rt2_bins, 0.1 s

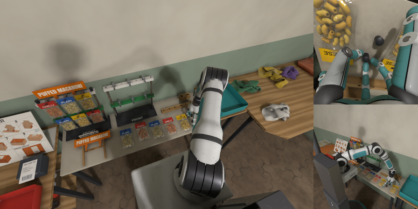R 529 -337 21, 0 1 -100, 67 74 0, 27, tips 0 -22 147, 112 -36 130, 13 17 147, -13 18 147, -113 -36 129. Base. Camera 14 159 1007, 57 -20 -79, -33 -94 0

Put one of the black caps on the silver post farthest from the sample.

0 128 128 128 128 128 128 215 128 130 128 128 128 128 127 127 128 129 126 128 128 128 128 128 128 128
